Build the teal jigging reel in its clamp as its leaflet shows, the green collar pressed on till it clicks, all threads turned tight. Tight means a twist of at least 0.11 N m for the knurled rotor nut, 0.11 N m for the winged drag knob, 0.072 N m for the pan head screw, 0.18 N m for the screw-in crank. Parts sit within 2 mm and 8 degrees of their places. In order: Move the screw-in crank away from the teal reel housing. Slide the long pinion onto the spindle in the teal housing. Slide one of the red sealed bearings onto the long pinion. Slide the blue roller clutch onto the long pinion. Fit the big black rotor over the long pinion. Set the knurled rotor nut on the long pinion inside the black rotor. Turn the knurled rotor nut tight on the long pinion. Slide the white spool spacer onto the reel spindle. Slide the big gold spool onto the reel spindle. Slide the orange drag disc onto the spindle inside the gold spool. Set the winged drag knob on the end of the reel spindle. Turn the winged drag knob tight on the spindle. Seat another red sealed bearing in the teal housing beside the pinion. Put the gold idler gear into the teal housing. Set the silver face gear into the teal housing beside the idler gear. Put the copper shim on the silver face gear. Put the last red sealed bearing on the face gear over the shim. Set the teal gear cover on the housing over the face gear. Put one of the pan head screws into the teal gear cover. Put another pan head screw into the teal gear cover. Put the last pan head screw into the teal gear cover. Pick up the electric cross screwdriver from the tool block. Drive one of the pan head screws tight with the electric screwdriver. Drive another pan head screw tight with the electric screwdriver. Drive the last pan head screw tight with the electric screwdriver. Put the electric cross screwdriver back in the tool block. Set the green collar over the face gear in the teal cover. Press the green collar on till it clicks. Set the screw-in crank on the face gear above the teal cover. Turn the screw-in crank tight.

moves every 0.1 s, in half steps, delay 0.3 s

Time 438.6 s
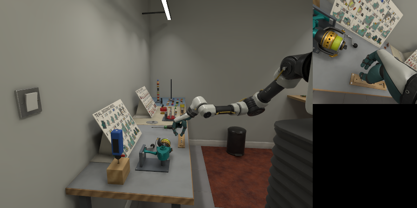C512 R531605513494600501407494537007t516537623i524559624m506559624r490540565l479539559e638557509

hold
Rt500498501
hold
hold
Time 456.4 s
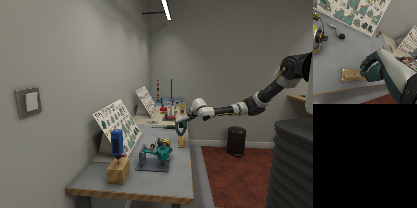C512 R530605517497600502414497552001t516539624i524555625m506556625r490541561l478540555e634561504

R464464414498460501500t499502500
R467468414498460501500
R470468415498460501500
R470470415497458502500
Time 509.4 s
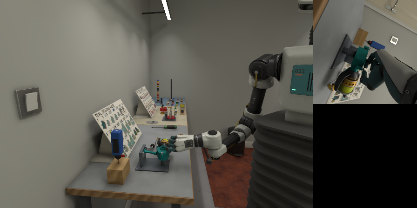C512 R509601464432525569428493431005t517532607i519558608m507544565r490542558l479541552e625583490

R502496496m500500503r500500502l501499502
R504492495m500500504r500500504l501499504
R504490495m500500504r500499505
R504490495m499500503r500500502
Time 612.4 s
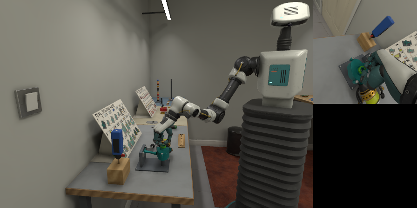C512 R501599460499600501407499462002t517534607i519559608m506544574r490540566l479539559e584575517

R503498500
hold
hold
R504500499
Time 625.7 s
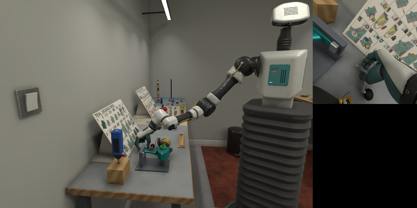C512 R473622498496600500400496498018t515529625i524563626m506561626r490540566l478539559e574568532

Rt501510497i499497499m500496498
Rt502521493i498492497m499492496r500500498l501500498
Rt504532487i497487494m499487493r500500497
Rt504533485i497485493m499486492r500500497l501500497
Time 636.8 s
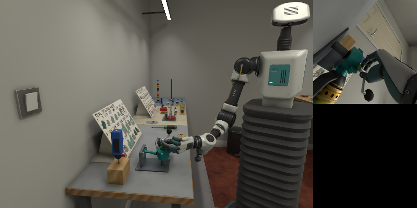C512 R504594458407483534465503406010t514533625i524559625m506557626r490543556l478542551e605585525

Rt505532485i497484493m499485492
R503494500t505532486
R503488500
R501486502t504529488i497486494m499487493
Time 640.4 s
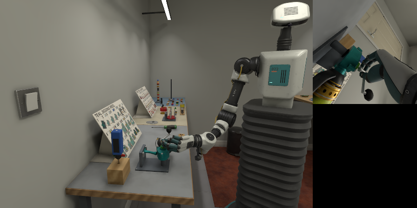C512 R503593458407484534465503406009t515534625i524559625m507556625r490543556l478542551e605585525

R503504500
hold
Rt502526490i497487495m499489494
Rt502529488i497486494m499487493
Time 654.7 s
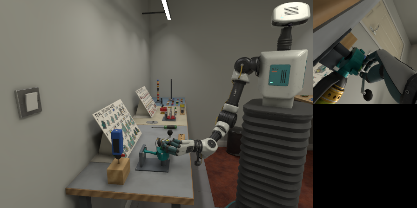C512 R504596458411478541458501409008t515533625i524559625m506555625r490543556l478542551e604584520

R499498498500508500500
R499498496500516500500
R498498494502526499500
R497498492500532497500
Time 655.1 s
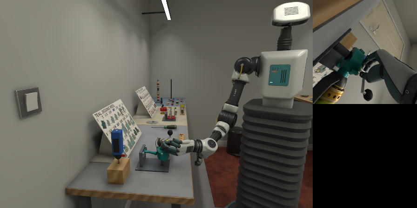C512 R504596458412478542456501410008t515534625i524559625m506555625r490543556l478542551e604584519

R495498494499532498500
R496498495500524500500
hold
R502498499500504500500
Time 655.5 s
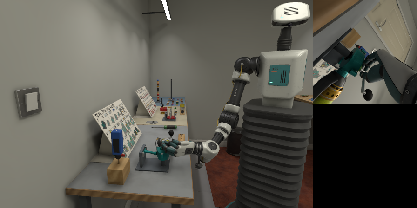C512 R504596458420478557442501419008t515534625i523558625m506555625r490543556l478542551e603582508

hold
hold
Rt502522492i498489496m499493497
Rt501508498i499496499m500498499
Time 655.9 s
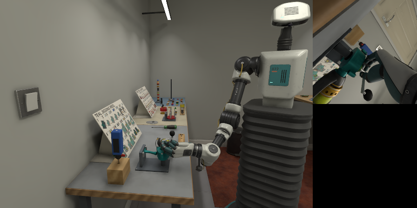C512 R503596457426478563435501424008t515534625i523558625m506555625r490543556l478542551e602581504

Rt500499500i500501500m500501500
Rt500497500i500503500m500503500
Rt500496500i500505500m500505500
Rt501492499i500510500m500512500r500498504l501498502
Rt501495499i500506500m500510500r500499504l501498505
Rt500498499i500502500m500506500r499500505l500499504
R504496499t500501500m500501500r500499505l500499503
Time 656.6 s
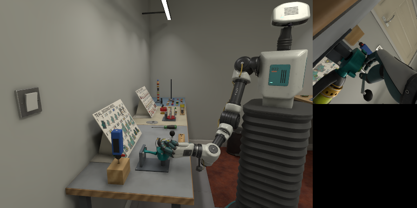C512 R503596457425478563435501424018t514529625i523563625m506560625r490543556l478542551e602581504

R516498488r500500503l500500502
R530498477500496500500r500500502
R546492467500486500500r500500502l500500502
R550484467500476500500r500499503
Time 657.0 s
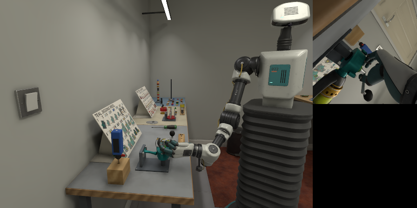C512 R504596457425478563435501424027t515526624i523567625m506568625r490541563l478539556e602581504

R547480469500472500500r500500502l500500502
R537482476500474500500r500499501l501500501
R525488486500482500500l501500501
hold
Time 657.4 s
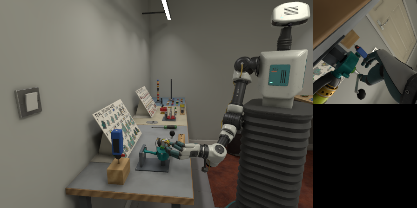C512 R511595451419479555444501417026t515526625i523567625m506567625r490541566l478539558e610584507

hold
hold
hold
Rt504502500i501505501m500501501
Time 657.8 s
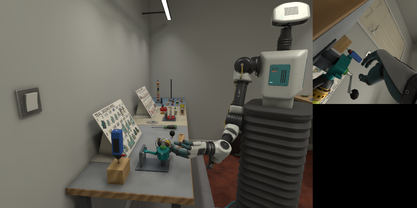C512 R515593448414479546453501412026t515526625i523567625m506567625r490540566l479539559e613585510

Rt527514497i502519501m500514504r500500505l500500501
Rt546533485i503547493m500539503r498507531l499500516
Rt545550469i502564475m499567488r494547553l493521540
Rt520557458m498561479r488595529l482564536
Rt495546463i500524483m498541476r494588501l481579508
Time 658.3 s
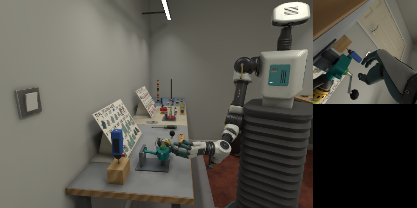C512 R515593448414479546453501412030t534534624i525581627m506577628r491539570l479539561e612585510

Rt485527479i500509492r500550482l486555487
Rt491508495i499500500m500505495r501513491
Rt497494506i493478518m499478515r501494504l499502498
Rt495479512i490446527m499430519r503457516l503479512
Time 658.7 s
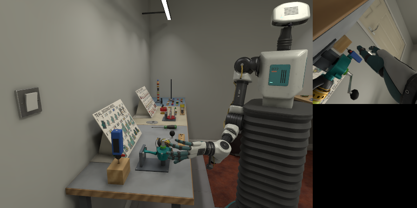C512 R515593448414479546453501412031t564598577i527640602m504649607r480632609l460610597e612585510

Rt485466512i493424518m501403485r507415497l513439509
Rt473458502i498436504m503424456r508418460l518427480
Rt473464494m503467458r505453451l513449460
Rt480476494i500489497m501493481l509483467
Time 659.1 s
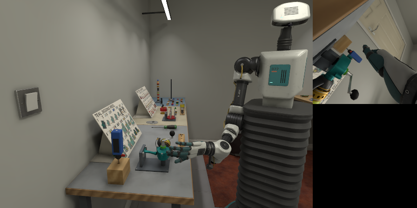C512 R515593448414479546453501412000t554588585i517599626m503598626r483607619l461603600e612585510

Rt491489497i500497499m500498493l503498486
Rm500500495r500500494l501499494
R500492503493504498500t499499498l500500496
R496484508480508490500t499499498l500501497
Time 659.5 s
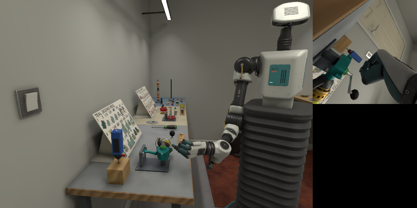C512 R515593448414479546453501412000t525546584i517549625m506543579r490540571l478538565e612585510

R494478512468512484500
R493476513464512482500t499501498
R491476515465512481500t499501499
R491476515465512481500
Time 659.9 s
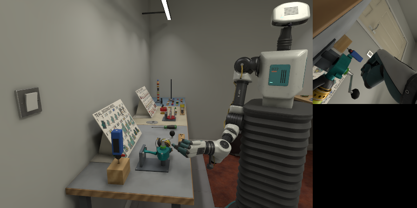C512 R514592449415486550450496414000t523543582i517547624m506543575r490540566l478539560e613585508

R492476516464514482500t499500500
R491476515464514482500
R491476515464512482500
R490478513465512481500
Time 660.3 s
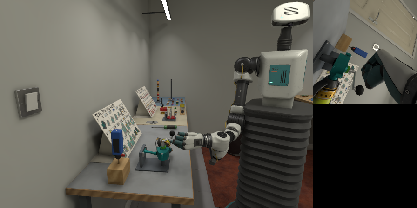C512 R512589452419510558441483421000t522544581i517547624m506543575r490540566l478539560e614584506

R491478515465512481500
R490478513464512482500
R490478513464512482500
R490478513464512482500
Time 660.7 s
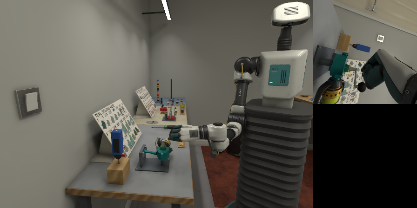C512 R510586455427535559432472432000t521544581i517547624m506543575r490540566l478539560e612583503

R490478513465512481500
R489478511464512480500
R489478511464512480500
R490478510464510482500
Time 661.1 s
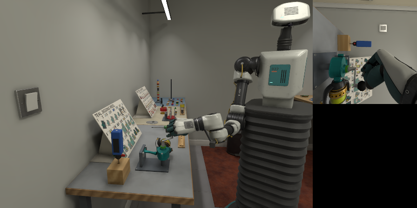C512 R508584458437557553423466446000t521544581i517547624m506543575r490540566l478539560e609582501

R489476509464510482500
R489478509465510481500
R489478509464510480500
R489478506464510480500
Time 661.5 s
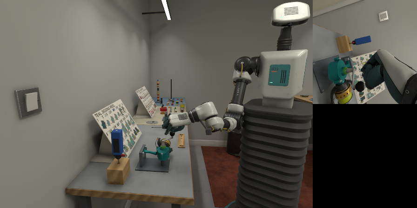C512 R506581459450577540415465460000t521544581i517547624m506543575r490540566l478539560e603580501

R489476506464510480500
R491476505464510480500
R491478505464510480500
R491476502464510480500
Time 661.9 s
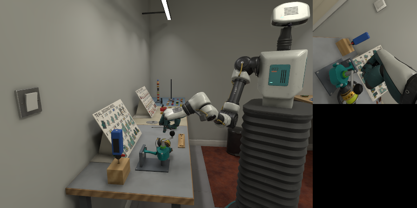C512 R503578460463590522408469474000t521544581i517547624m506543575r490540566l478539560e595578503

R494478502472506484500
R498486501
R503494500496502498500
hold
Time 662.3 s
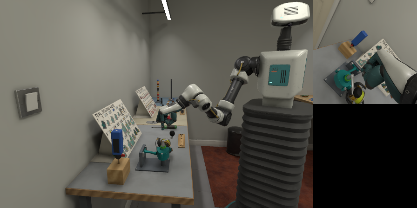C512 R502574460477597501403478487000t521544581i517547624m506543575r490540566l478539560e587575508

hold
R502512542
R501528580
R506538586
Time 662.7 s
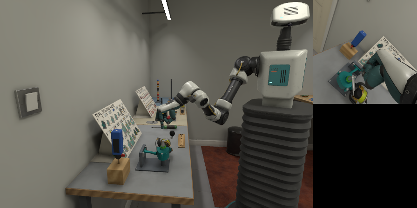C512 R502574460480598498403480489000t521544581i517547624m506543575r490540566l478539560e586574508

R514538560
R522538529
R525534506
R518520497
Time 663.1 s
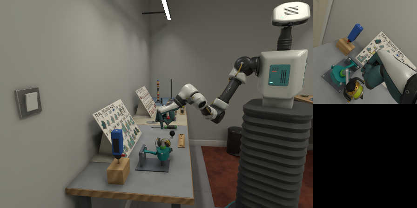C512 R502580472479598498403479489000t521544581i517547624m506543575r490540566l478539560e586577528

hold
hold
hold
hold
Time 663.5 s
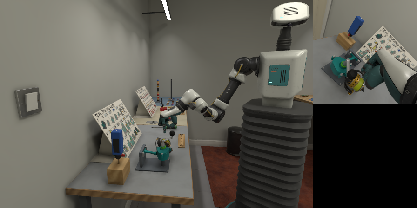C512 R505586474479598498403479489000t521544581i517547624m506543575r490540566l478539560e589579530

R540496474
R572496447
R574496413
R541494395
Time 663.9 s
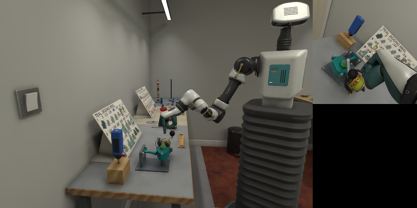C512 R505586475479598498403479489000t521544581i517547624m506543575r490540566l478539560e591579529

R496496390
R454498401
R419498431i500501500
R399496464i500502501
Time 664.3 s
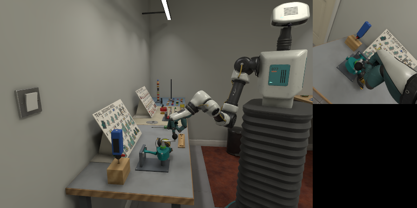C512 R517586457479598498403479489000t521544581i517547624m506543575r490540566l478539560e602581505

R395494508
R403494547
R431496584i499503501
R462496605
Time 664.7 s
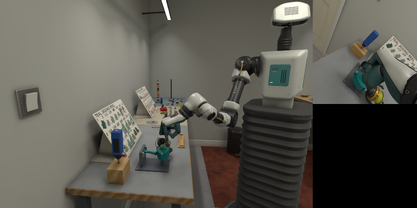C512 R500586445480598498403480489000t521544581i518546624m506543575r490540566l478539560e589572497

R509496609
R547494600
R583496572
R605496538
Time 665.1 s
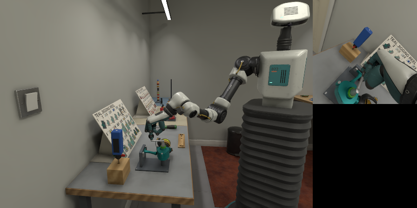C512 R488586461480598498403480489000t521544581i517549625m506543575r490540566l478539560e581573515

R612498495
R604498455i500499500
R576498419i500498499
R543498396
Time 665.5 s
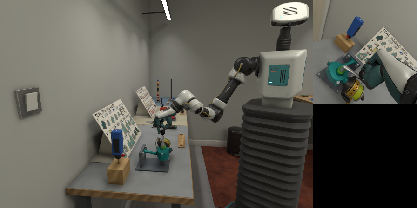C512 R504586474479598498403479489000t521544581i517550625m506543575r490540566l478539560e591579528

R497498388i500498499
R459498398i499502501
R421496427
R401496460i500501500
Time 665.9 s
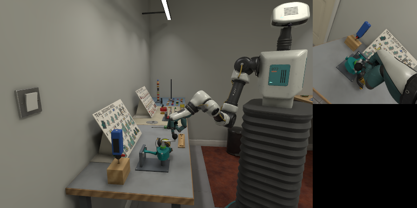C512 R517586458479598498403479489000t521544581i517548624m506543575r490540566l478539560e602581506

R394494506i500497499
R402494543i500497499
R428494581
R459494605i500499500
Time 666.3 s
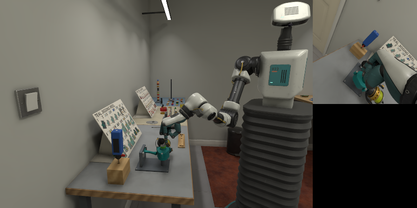C512 R501586445480598498403480489000t521544581i517548625m506543575r490540566l478539560e589572497

R505496612
R545496601i500501500
R582496573
R603496539
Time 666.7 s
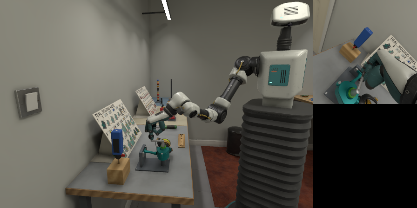C512 R488586461480598498403480489000t521544581i517546624m506543575r490540566l478539560e581573515

R610498496
R604498458i499502501
R579498422
R545498397i499503501
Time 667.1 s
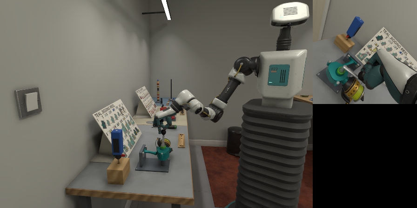C512 R503586474479598498403479489000t521543581i518545624m506543575r490540566l478539560e591579528

R500498389i499503501
R462498395
R424496425
R401496457
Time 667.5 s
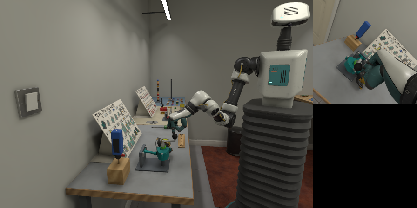C512 R516586458479598498403479489000t521544581i517548624m506543575r490540566l478539560e602581506

R394494503
R401494541
R425494580
R458494603i499500500
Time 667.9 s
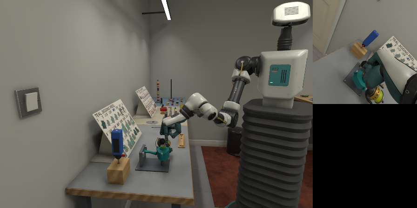C512 R501586445480598498403480489000t521544581i517549625m506543575r490540566l478539560e590573497

R503496609i500499500
R541496602
R580498577
R603496545
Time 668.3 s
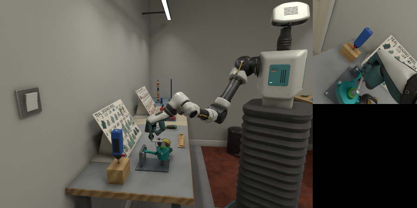C512 R488586461480598498403480489000t521544581i517549625m506543575r490540566l478539560e581572514

R610496499
R603498466
R567498466
R531498481
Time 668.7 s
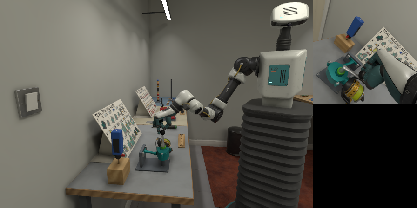C512 R503586474479598498403479489000t521544581i517549625m506543575r490540566l478539560e590579529

hold
Ri500498499
hold
R505496494i500501500
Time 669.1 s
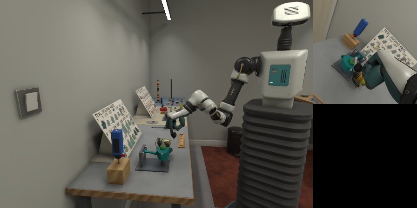C512 R514586469479598498403479489000t521544581i517549625m506543575r490540566l478539560e598582522

R512496486i500499500
R512496483i500501500
R509496488i500499500
Ri500501500
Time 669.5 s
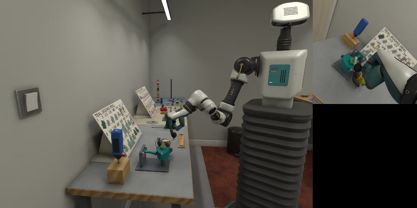C512 R514586469479598498403479489000t521544581i517548624m506543575r490540566l478539560e599583521

Ri500502501
hold
R504498499
R507498490
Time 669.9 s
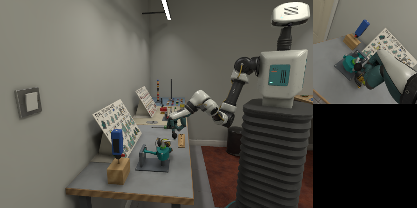C512 R516586467479598498403479489000t521544581i518547624m506543575r490540566l478539560e600583519

R509498483
R508496484
hold
hold
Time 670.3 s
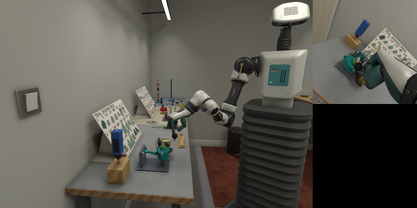C512 R516586465480598498403479489000t521544581i518548625m506543575r490540566l478539560e601583517

Ri499500500
hold
R504496495
R506496485
R508496481
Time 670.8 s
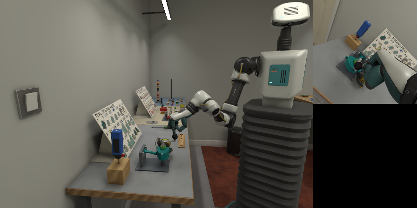C512 R517586464480598498403479489000t521544581i517548625m506543575r490540566l478539560e601583516

hold
R504498495
Ri500499500
hold
